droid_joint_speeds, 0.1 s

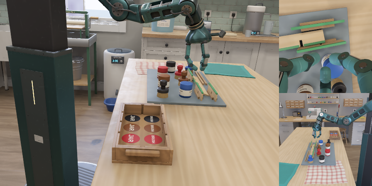R joints 91 45 60 31 -83 103, 108 -593 1008, -15 -19 -97, -95 30 8, 17, tips 0 -19 154, 14 8 154, -14 8 153. Torso joints 791. Base. Camera -877 -729 1251, 87 34 -35, 38 -92 4

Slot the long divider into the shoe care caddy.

[-0.15, -0.04, 0.07, -0.18, 0.27, 0.83, 0.44, 0.000, -0.048, -0.006, 0.043, 0.027, -0.008, -0.021, 0.016, -0.005, 0.000, 0.000, 0.000, 0.00]
